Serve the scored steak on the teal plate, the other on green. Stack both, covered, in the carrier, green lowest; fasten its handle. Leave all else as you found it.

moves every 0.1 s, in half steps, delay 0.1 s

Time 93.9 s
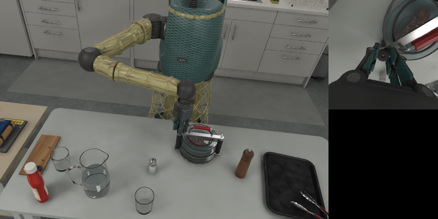C540 R531733487500600500549500413027e420672532

R498504500500604500500
R498504500498604499500e496504501
R498504500498604499500
R498504500500604500500e498504500
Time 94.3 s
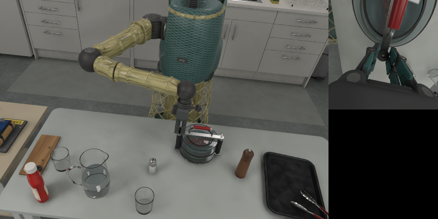C540 R531733486500600500473500404027e420672532

R498504500500602500500
R498504500500602500500e498508499
R499504502500604500500
R499504502500604500500
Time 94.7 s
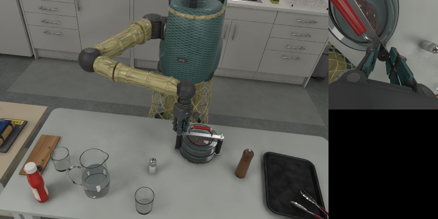C540 R531733486500600500414500450027e420672532

R499504502500604500500e496504501
R499504502500604498500
R499504502500604498500e498508500
R499504502500602498500
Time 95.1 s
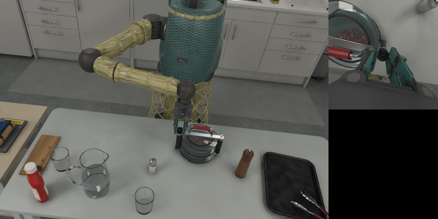C540 R531733486500600499403500525027e420672532

R500504502500604498500
R500504502500604498500
R500504502500602498500
R500504502500602498500
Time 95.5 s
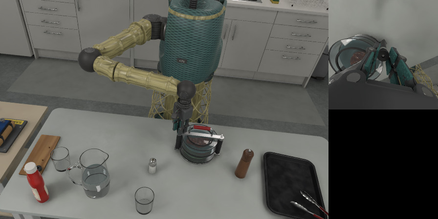C540 R531733486499600500449500586027e420672532

R500504502500594498500
R500504502500558498500
hold
hold
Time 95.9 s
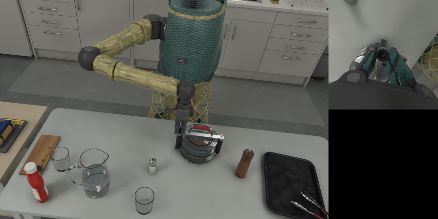C540 R531733487500600500508500600027e420670532

R500504500498502500515
hold
R502502501500500500500
hold
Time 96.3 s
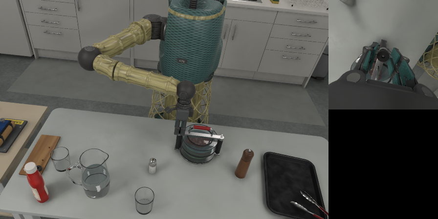C540 R531734486499600499509501600041e420670532

R500498500
R500494500500474500500
R500486500500432500500e498524500
R500482500500406500500e498522500
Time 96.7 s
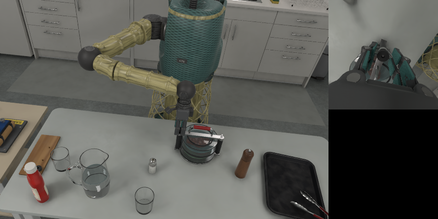C540 R531733487500600500501500600042e420670532

R500486500500400500500
R500486500500400502500e501494498
R500492500500400502500e500502500
R500498500500400500500e502500500
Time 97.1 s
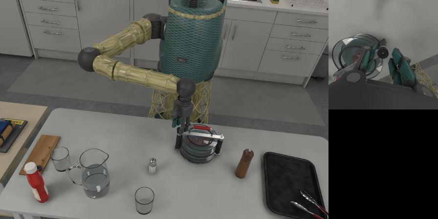C540 R531730487500600500433500574042e420672532

R500500500500398500500
R500498500500398500500e502496500
R502498500500400502500
R500500500500400502500e501506498
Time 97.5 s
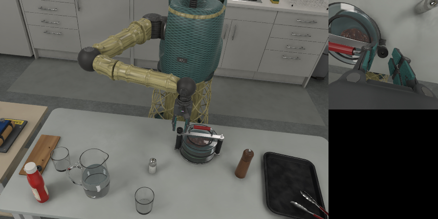C540 R531729486500600500400500506042e420671532

R500500500500400500500
R500502502500400500500
R500500500500400500500e502498500
R502498500500400500500
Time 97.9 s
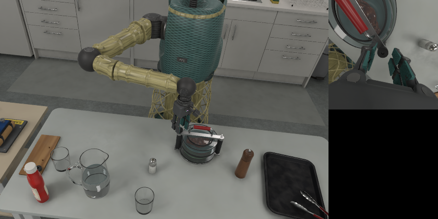C540 R531729486500600500424499435042e420671532

R500500500500400502500e498504500
R500498500500398502500
R500500502500398500500e502500500
R500500500500400500500
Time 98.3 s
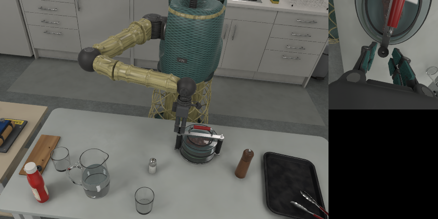C540 R531729486500600500492500400042e420671532

R500500500500400502500e498502500
R502500500500400502500
R502500500500400500500e500504500
R500498500500398500500
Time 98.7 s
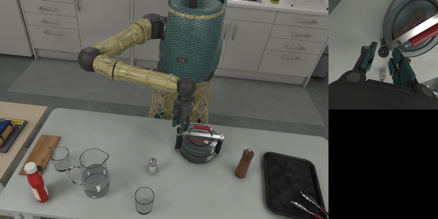C540 R531729486500600500564500423042e420671532

R499500502500398502500e500500500
R500500500500400502500
R502500500500400500500e500504500
R500500500500400500500
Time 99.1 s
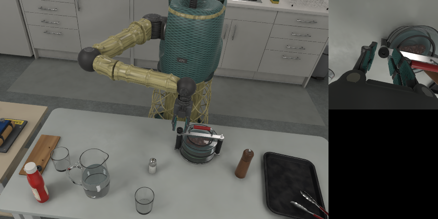C540 R531729486500600500599500490042e420671532

R500500502500400502500e501504498
R500500500500398502500
R502500500500400500500
R500500500500430500500e500502498
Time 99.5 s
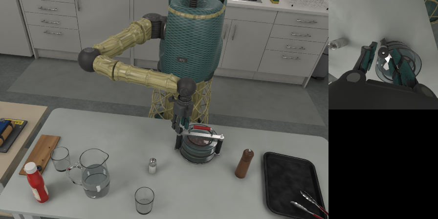C540 R531729486500600500578500563042e420672532

R500500500500472500500
hold
R500498500500500500500
hold
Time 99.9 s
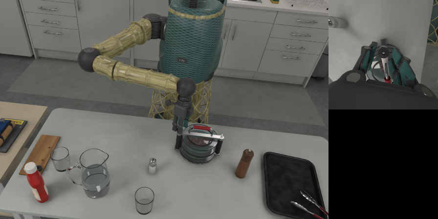C540 R531729486500600500555500584042e420672532

hold
R500510502
R500520502
R500520502
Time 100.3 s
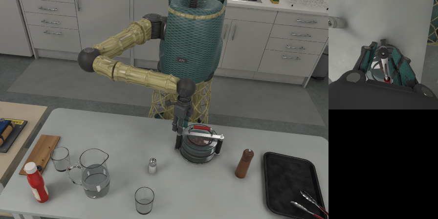C540 R531731487500600500555500584042e420672532

R500512500500500500460
R500506500500500500460
R500502500500500500460
hold
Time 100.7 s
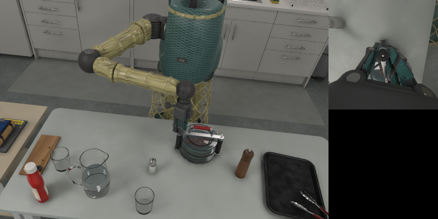C540 R531733487500600500555500584027e420674532

R500500500500502500500
R500500500500530500500
R500500500500572500500e500502500
R500500500500596500500
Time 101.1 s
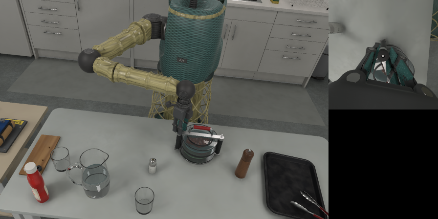C540 R531733487500600500568500573027e420673532

R500500500500600500500e500504500
R500500500500600500500
R498500500500600500500
R498500500500602500500
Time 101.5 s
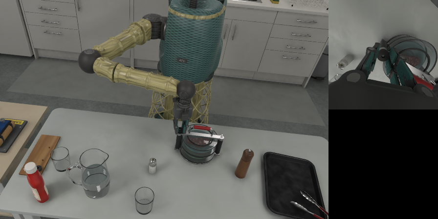C540 R531733487500600500600500505027e420674532

R498500500500602500500
R498500500500600500500
R498500500500600500500
R498500500498602500500
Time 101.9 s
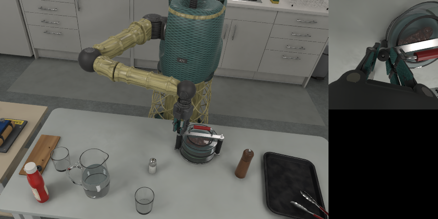C540 R531733487500600500575500434027e420672532

R496500501498602500500
R496500501500600498500
R496500501500600498500
R496500501500602500500
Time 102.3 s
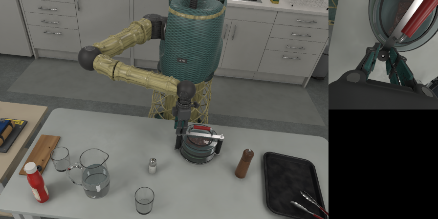C540 R531733487500600500507500400027e420670532

R496500501500602502500
R496500501500600502500
R497500503500602502500
R497500503500602500500
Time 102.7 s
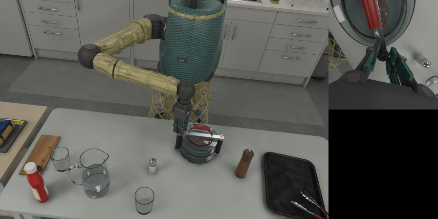C540 R531733486500600500435500424027e420667532

R497500503500600500500
R499500502500600500500
R499500502502602500500
R499500502502602500500
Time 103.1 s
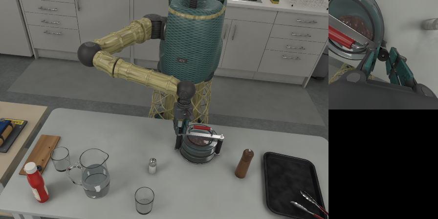C540 R531733486500600499400500491027e420664532

R499500502500600500500
R499500502500600500500
R500500502500602500500
R500500502500602498500
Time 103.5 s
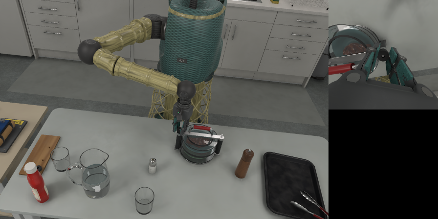C540 R531733486499600499423500563027e421661532

R500500502500600498500
R500500502500600498500
R500500502500598498500
R500500502500566500500e489610498
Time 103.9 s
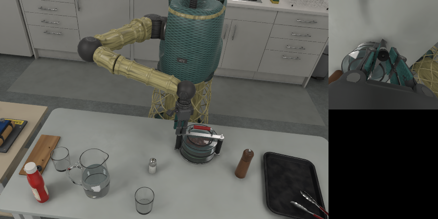C540 R531733486500600500489500599027e421658532

R502500501500526500500e488684501
hold
hold
hold
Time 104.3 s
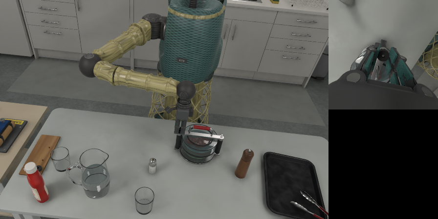C540 R531733487499600500510500600027e420679532

R502500500500500500515
hold
R502500500
hold
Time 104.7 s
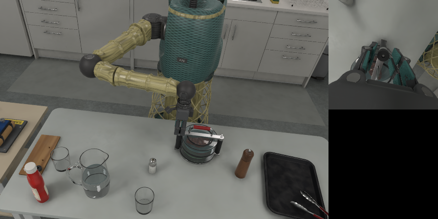C540 R531734487499600500510500599042e420680532

R500500500500496500500
R500494500500464500500
R500486502500424500500e498492500
R500482502500404500500e498490500
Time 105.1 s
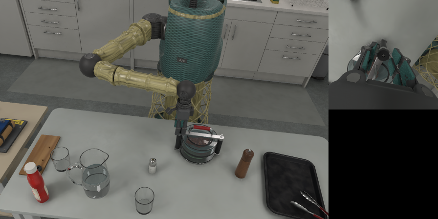C540 R531733487499600500490500600042e420679532

R500484500500400500500e498488500
R500486500500400500500e500492500
R500492502500398500500e502496500
R500498500500398502500e498496500
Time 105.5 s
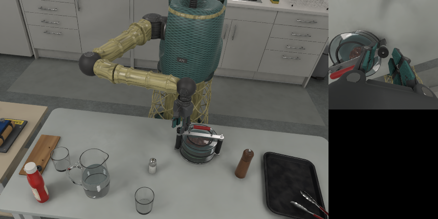C540 R531729487500600500424500565042e420677532

R500502500500400502500
R500500500500400500500
R500498500500400500500e500496500
R500498502500400500500
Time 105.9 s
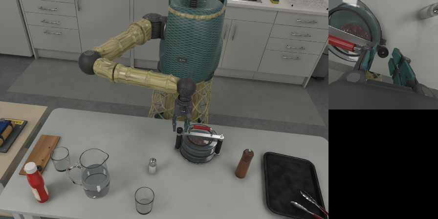C540 R531729487500600500400500493042e420676532

R500500500500398500500e502500500
R500498500500398502500
R500502500500400502500e500504500
R500500500500400500500
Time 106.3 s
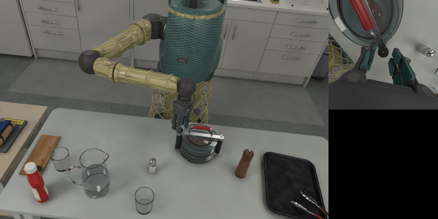C540 R531729487499600500434499425042e420675532

R500500500500400500500
R500500502500400500500e502500500
R500500502500400502500
R500500500500398502500e498500500
